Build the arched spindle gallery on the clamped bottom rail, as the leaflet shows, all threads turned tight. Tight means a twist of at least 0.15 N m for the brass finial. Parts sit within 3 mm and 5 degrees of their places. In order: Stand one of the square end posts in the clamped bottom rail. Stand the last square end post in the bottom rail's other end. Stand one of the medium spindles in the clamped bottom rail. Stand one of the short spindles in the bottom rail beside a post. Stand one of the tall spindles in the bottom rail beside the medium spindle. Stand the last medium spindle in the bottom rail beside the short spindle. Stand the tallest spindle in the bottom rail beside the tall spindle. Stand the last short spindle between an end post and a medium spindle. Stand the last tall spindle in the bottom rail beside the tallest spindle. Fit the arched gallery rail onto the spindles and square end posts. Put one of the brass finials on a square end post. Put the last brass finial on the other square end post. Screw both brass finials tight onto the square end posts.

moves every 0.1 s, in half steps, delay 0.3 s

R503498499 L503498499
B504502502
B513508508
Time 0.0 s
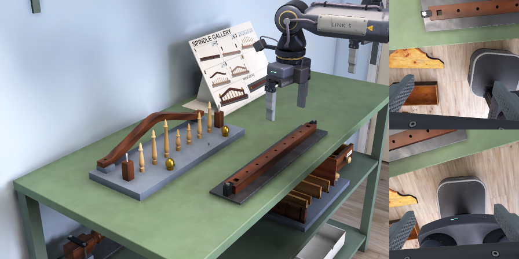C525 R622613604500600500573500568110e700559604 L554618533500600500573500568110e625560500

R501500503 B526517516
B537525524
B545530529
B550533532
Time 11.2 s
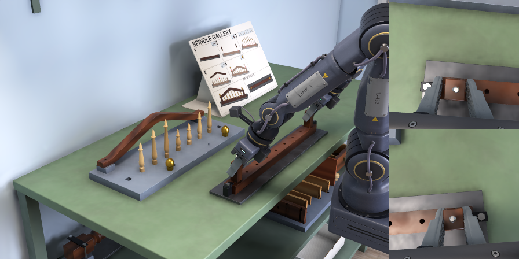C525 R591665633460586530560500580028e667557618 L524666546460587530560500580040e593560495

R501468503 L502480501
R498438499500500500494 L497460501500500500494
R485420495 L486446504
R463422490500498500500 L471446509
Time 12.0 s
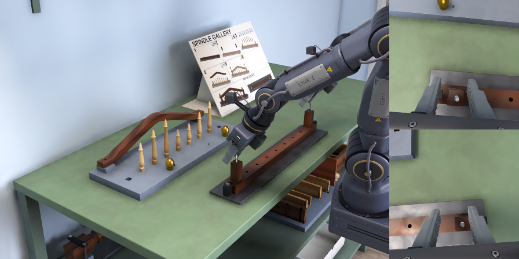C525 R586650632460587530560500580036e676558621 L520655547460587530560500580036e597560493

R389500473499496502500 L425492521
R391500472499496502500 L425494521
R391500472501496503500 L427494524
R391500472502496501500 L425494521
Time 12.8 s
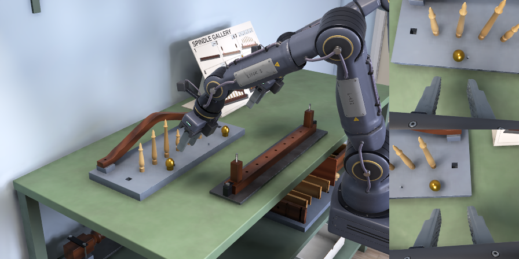C525 R541648621459587528556499583036e637560609 L489651556461587530560500580036e574563503

R391500473 L427492524
R389500471501496503500 L429494522
R395504473501496503500 L441494518
R405508476499496502500 L453494514
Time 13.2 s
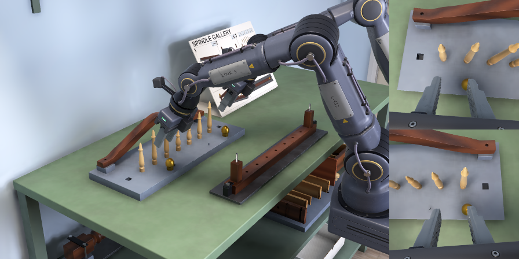C525 R518648615458587526553500585036e619569605 L474650560461587530560500580036e562567508

R425516483 L467494510
R451520490 L478496507
R477518492501498503500 L490496505
R491514497 L494496504
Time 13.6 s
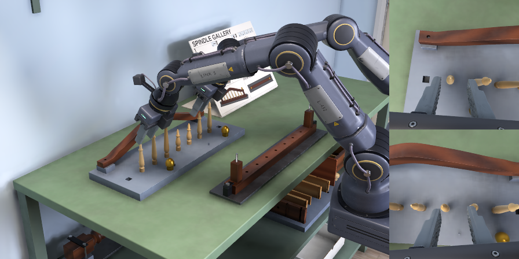C525 R497650610458587525551500586036e601585602 L462650564460587530560500580036e553573513

hold
hold
L502498501
hold
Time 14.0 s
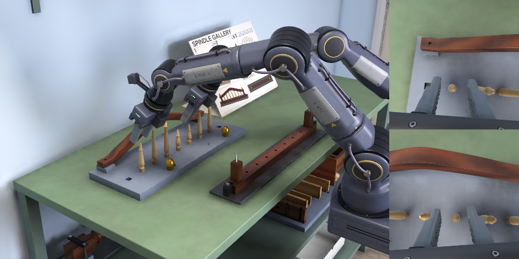C525 R491654608457587525550499587036e595593600 L459649565460587530560500580036e550575515

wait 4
R506498500 L504496499
hold
hold
L504498501
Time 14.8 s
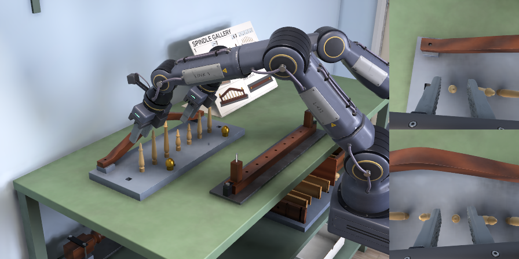C525 R491654608457587525550500587036e595593600 L458649565460587530560500580036e550575515

hold
R504502501 L504502501
R504522501 L502526501
R504546501 L503552499
R502564501 L503572499
R502560501 L502568501
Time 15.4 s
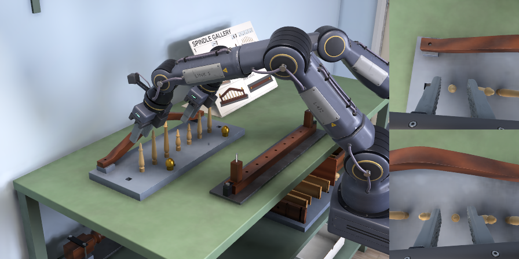C525 R492654608457587525550500587036e595593600 L459649565460587530560500580036e550575515

R504548501 L504558501e477522499
R504534501 L504540501
R502514501 L502518501
hold
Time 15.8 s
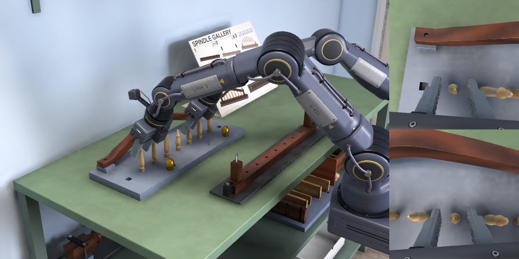C525 R492665608457587525550500587036e593595600 L459662565460587530560500580036e546578516

hold
R504498499500500500464 L504496501500500500464
hold
hold
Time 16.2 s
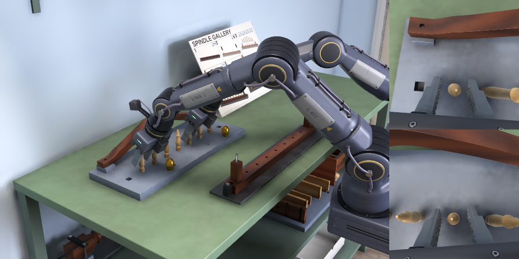C525 R492670609457587525550500587036e593597600 L459668565460587530560500580036e544580515

R502498501 L503498499
hold
hold
R502494501 L502494501
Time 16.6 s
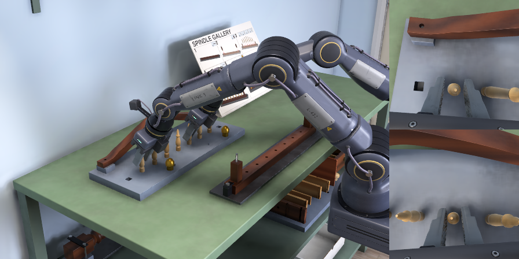C525 R492670609457587525550500586015e593596599 L459668565460587530560500580019e544580515

R502474501 L502470501
R506452500 L506442502
R527440503 L523424501
R550446508499502502500 L544424502
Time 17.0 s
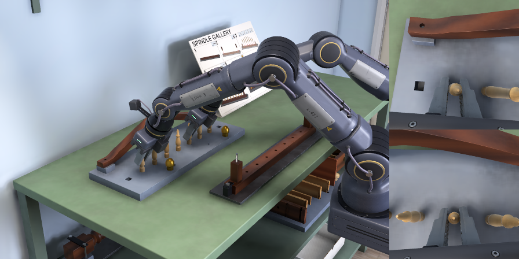C525 R492670609457587525550499587014e592597600 L459668565461587530560500580014e544580515

R578462514 L569440502
R596478516500504500500 L590464503
R611488516501504498500 L602484503
R614492518499506497500 L608494505
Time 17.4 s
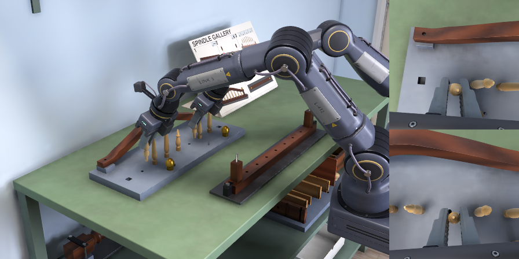C525 R498659610456586525551500586014e598589600 L464653565460587530560500580014e551575514

R620492520 L613500504
R619494517500506500500 L611502504
R619494517 L610500506
R619494517501506498500 L608500505
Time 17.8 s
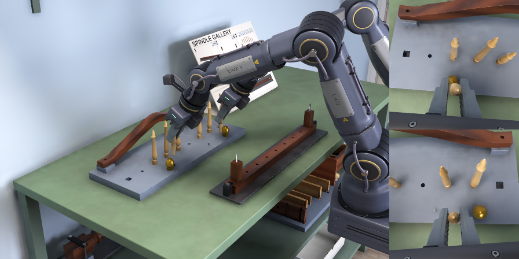C525 R520657613457587526553500585014e613573602 L485651566460586530560500580014e565566509

R618494519 L609500503
R616494518501504498500 L609502503
R616494518500504500500 L608502505
R616494518500506500500 L606504504
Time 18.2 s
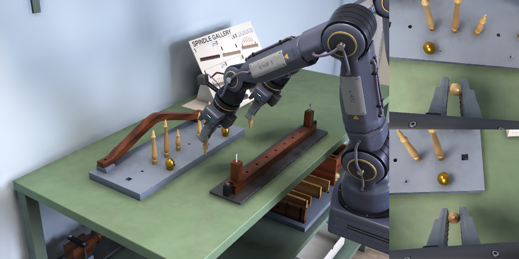C525 R544655617458586528556500583014e631562603 L507651567460587530560500580014e578561503

R612500519501506498500 L600508504
R602506516501504498500 L592514504500500500500
R582514513501504498500 L571520503
R556520509 L544524502
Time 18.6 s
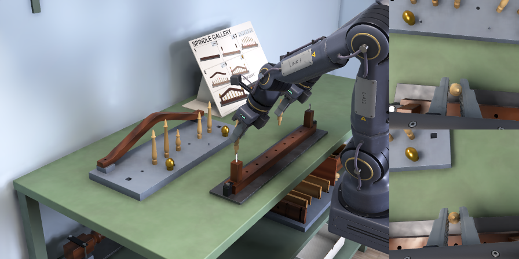C525 R567654620459586529558501581014e651556607 L528652567460587530560500580014e589560496

R530522504 L521522501
R512518502 L508516501
L502508501
hold
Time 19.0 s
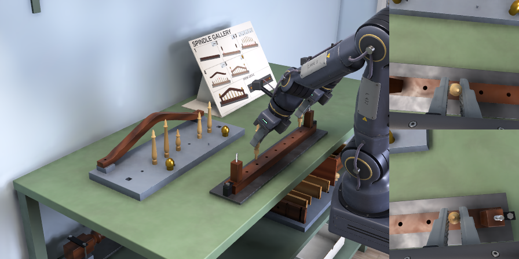C525 R582658623460587530560500580014e664556611 L541656568460586530560500580014e593561492

hold
L503498499
R501500498
hold
hold
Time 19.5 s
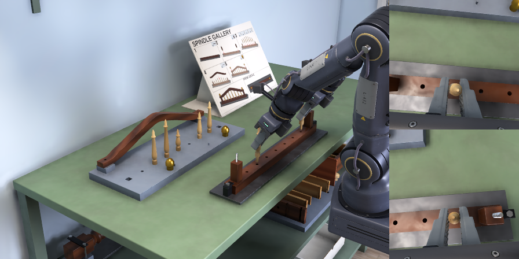C525 R583660623460587530560500580014e663556611 L541658568460587530560500580014e591561493

hold
L500500500
R500500500
hold
hold
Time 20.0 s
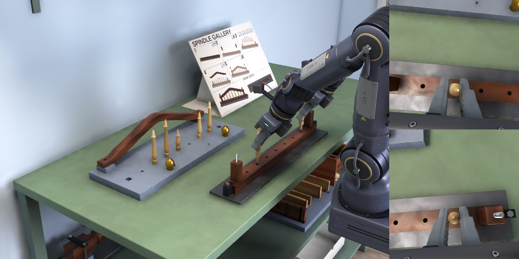C525 R583660623460587530560500580014e663556611 L541658568460587530560500580014e592561493

hold
R503504499 L503502499
R504508499 L503506499
R504510499 L503510499
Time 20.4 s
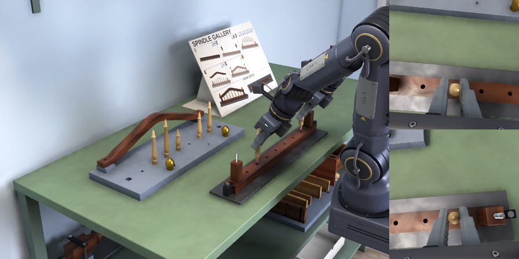C525 R582660623460587530560500580014e663556610 L541658568460587530560500580014e591561493

R503510499 L502510501
R500512500 L502512501
R500512500 L502512501
R502510501 L503508499
